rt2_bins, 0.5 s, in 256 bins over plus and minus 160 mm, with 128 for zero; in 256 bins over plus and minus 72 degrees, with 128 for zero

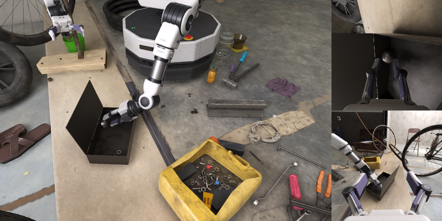R 552 -226 354, 63 78 -7, 78 -62 7, 96. L 649 -41 47, 24 -77 -59, -18 56 -81, 33. Camera 1151 399 713, -68 -25 -69, -36 93 2

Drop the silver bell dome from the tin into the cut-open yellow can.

0 128 128 128 128 128 128 0 129 125 133 127 161 160 122
